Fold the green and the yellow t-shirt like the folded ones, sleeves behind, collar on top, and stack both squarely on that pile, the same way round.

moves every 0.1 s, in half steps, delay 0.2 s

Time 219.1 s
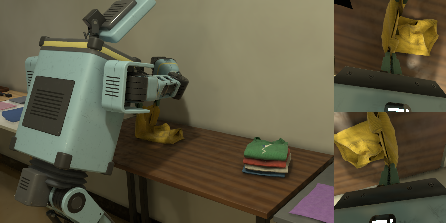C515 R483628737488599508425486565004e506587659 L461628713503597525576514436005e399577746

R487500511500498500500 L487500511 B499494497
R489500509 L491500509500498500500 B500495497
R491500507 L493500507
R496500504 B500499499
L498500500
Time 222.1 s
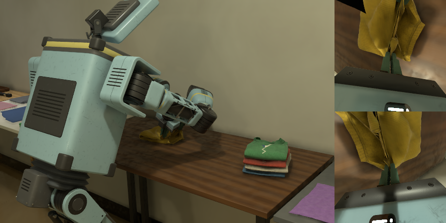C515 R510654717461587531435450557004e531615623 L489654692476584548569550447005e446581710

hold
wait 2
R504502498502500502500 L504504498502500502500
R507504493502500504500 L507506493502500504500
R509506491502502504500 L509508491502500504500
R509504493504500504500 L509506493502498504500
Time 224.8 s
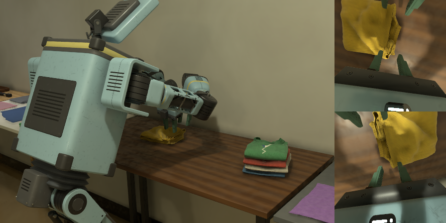C515 R516646708481598505426483566040e532603630 L499646687502596528575517437040e440577719

R494530505496500498506 L494530505496500498504
R492536505496498496500 L495536507
R494534505496498496504 L495534509496500496505
R496532504496500498500 L496532504496500496500
R498528504498500498500 L498528502496502498500
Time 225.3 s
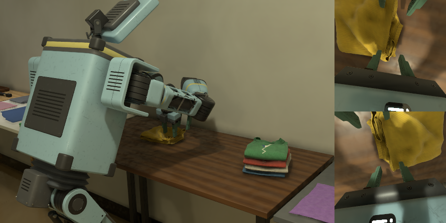C515 R515652709483599502426486565052e530605631 L498653688503597526576515436053e438581720

R498526500 L500526502
R500524500 L500524500
R500524500 L500522498
R500522500 L500520500
R500522500 L500518500
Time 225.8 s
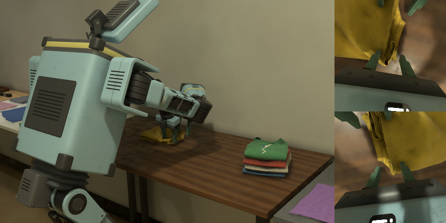C515 R514659709484599500425488565052e528607633 L497660688504597524575513435053e437585721

R500518500 L500514500
L500508500
R500506500
R500506500498500500500
hold
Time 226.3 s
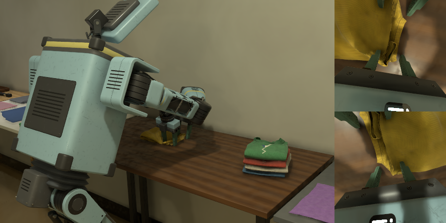C515 R514663709484599501425487565052e527609633 L497663688504597524575513435053e437587720

hold
R498506500500500500493 L498506502500500500493
R496506502502500502486 L496506504500500500486
R494506505 L494506505502498502500
R496506502500500502490 L496506504502498502490
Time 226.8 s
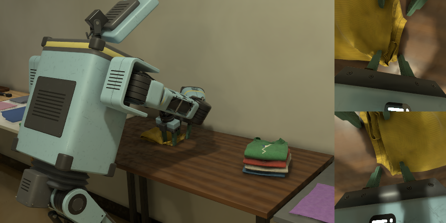C515 R514663710484599501425487565043e527609633 L497663688504597524575513435041e437587720

R496506502500500502490 L494506505500500502490
R496508502500502502495 L494508505500500502493
R496508502500502502500 L494508505
R496508502500500502491 L496508504500500502492
R494508505500500502500 L495508507502500502500
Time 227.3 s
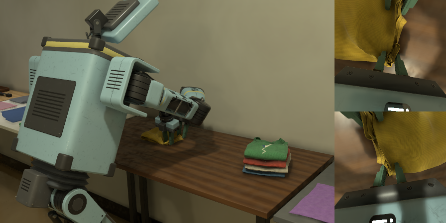C515 R513663711482598503426484566025e526610633 L496663689502597526575516436025e437587720

R496508502500500502493 L495510507502500502490
R496508504500500504500 L495510507500500502492
R494510505500500504494 L494510505500500504494
R494510505502500502494 L493510507502500504494e502496498
R494510505 L493512507500500502495
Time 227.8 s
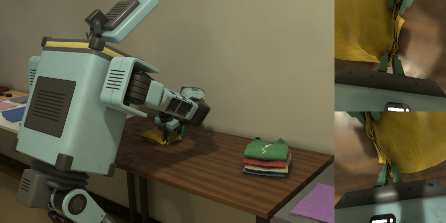C515 R512663712479598504427482565008e526610633 L495663690501596527575518436012e437587720

R494510505500500502500 L493512507500498502500
R494510505 L493512507
R496510502500500502500 L495512507500500502500
hold
L494512505500500502500
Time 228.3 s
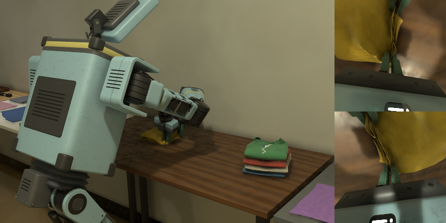C515 R510663713478597506427480565007e525610633 L494663691499596529575520437007e437585720

hold
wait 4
R498496502498500498500 L496498504498500498500
R498482502495500494500 L494484505496500496500
R496470504493500493500 L495472507493500495500
R494464505493500493500 L495466507493500493500
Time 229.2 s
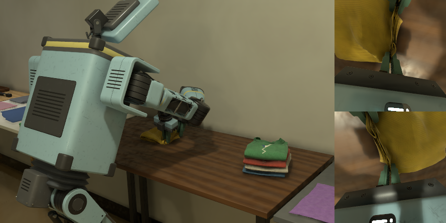C515 R510662713479598505427481565007e525610633 L493662691500596528575519437006e437585721

R494464503493500493500 L494466505493502493500
R496466502493500493500e500472518 L494466505493502495500
R495466507495500494500 L493464507493500495500
R493466507495500494500 L491464507495500494500
R489464509495500494500 L489462509495502494500
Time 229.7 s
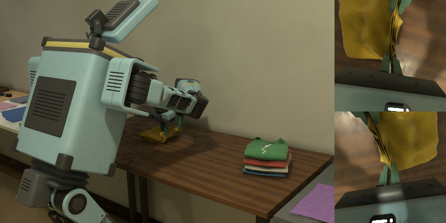C515 R509652714486599499425490566006e525604638 L492653693506597522575510435006e431581727

R487466511495500494500 L485464513496502496500
R483464514495498494500 L483464516496500496500
R481464516495500494500 L481464516495500494500
R479464516493500495500 L480464518495500494500e464476524
R481468516495500494500 L480466518496500496500
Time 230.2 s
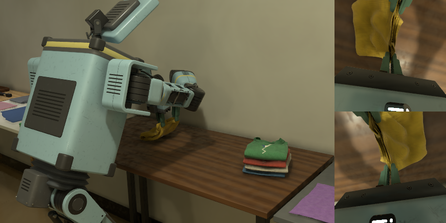C515 R505643717491599495425496566006e522597644 L488642696511598518575504434006e424576733

R489480509 L487478511
R496494502
L500500500500500500500
hold
L500500500
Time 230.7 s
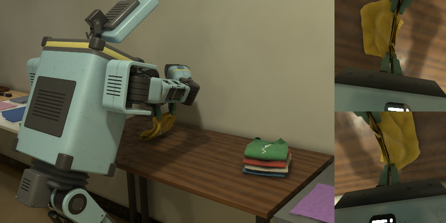C515 R502637720493600492425500566006e517592649 L485636699513598516575500434006e417572737

R496488504 L496488502
R491464509498502500500 L489464509498502500500
R485444511 L483444514498504500500
R485440510498502502500 L481440514
R490442505498504502500e495456511 L485444510500502502500
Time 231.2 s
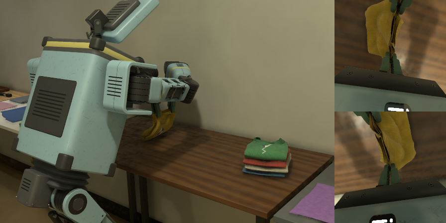C515 R501632721493599492425500567006e516590650 L483631701514598515575500434006e416570738

R494446503e503448506 L490446505498504502500
R500448496500506500500e510452499 L494448501498508502500
R503450490500516500500e517460492 L495450494500514500500
R506448481500522500500e527460485 L499450490500520500500
R509452471500522500500e538456474 L498452484500524500500
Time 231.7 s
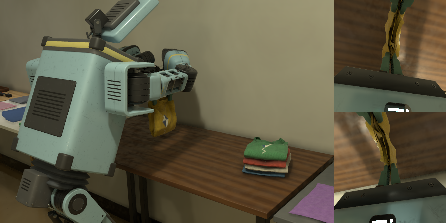C515 R499617722492599492429500570006e516579652 L480616702513598513571500430006e411562740

R513454465500522500500e543454466 L500452482500524500500
R516454458500524500500e544452462 L500456478500524500500
R518460454498524502500e544452456 L500460476500522500500
R517466452498524502500e542462454 L499466474500522500500
R515470450500524500500 L501470472500524500500
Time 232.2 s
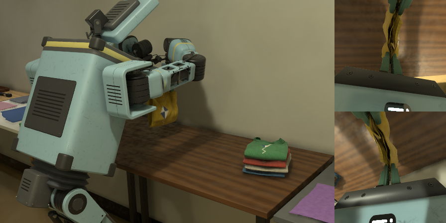C515 R502604713490599494446500584006e526567645 L480603697516598510554500416006e410556739

R515476446500526500500 L501476472500526502500
R515476444498528500500 L503476468500528500500
R516478440498528500500 L504478463500530500500
R514480436500528500500 L504482461500530500500
R514482432500528500500 L506484459500528500500
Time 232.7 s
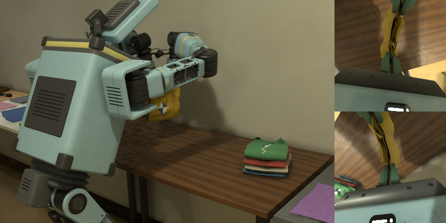C515 R506596698489599496468500595006e537561632 L480596689518598506532500405006e413552737

R514486432500528500500e534492436 L508486461500528500500
R512492433500528502500e530490437 L508490461500530500500
R512496437498528502500 L508494463500528500500
R510498441498528500500 L509498465500526500500
R509498443500526500500 L509500469500526500500e521496484
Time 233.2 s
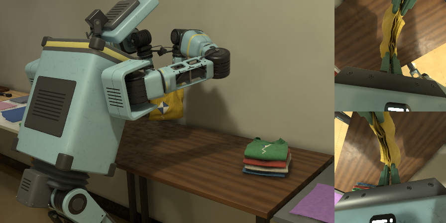C515 R509593680488599500494499600006e546559615 L482592679519598501505500400006e419551733

R509500445500526500500 L509500469500526500500
R509500447500526500500 L511500469500526500500
R507498447498524500500 L511500471498526500500
R507500447498524500500 L511500471498526500500
R505500449500526500500 L511500473500526500500
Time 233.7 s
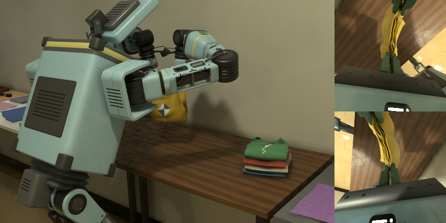C515 R512592665488599503519499598006e552560599 L485592670518598497481500402006e425551729

R504500459500522500500 L510500477500522500500
R502500480 L505500487
hold
hold
R500500500
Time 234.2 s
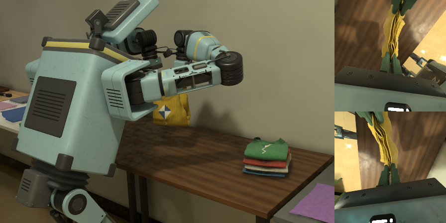C515 R513592655489599504535500594006e553560588 L487592664517598493465500406006e429552726

L500500500
B500499500
B500496500
B500493500
B500489500
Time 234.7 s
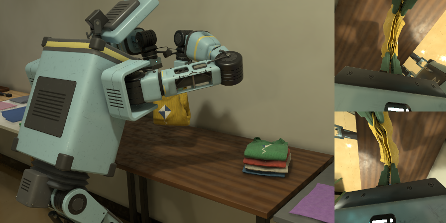C515 R513592655489599504535500594006e553560588 L487592664518598493465500406006e429552726

B500486500
B500483500
B500480500
B500477499
B500475499
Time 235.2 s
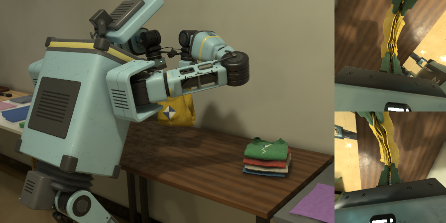C515 R518592650489599504535500594006e558560584 L493592660518598493465500406006e434552722

B500473500
B500470500
B500468500
B500466499
B500464499
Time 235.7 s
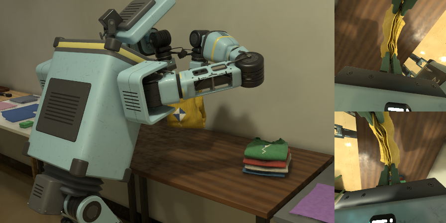C515 R529592640489599504535500594006e569560574 L504592650518598493465500406006e445552712

B500463500
B500462500
B500462499
B500462499
B500461500
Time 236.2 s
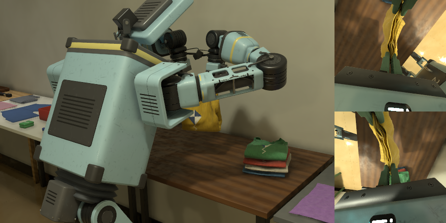C515 R545592627489599504535500594006e583560561 L519592636517598493465500406006e459552699

B500460500
B500461499
B500462499
B500463500
B500464500
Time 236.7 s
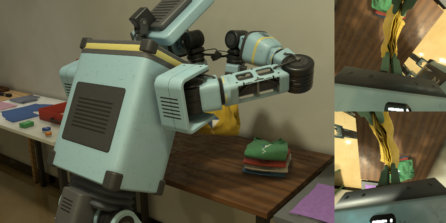C515 R561592612489599504535500594006e599560547 L536592622517598493464500407006e476552685

B500465500
B500466499
B500469499
B500471500
B500473500
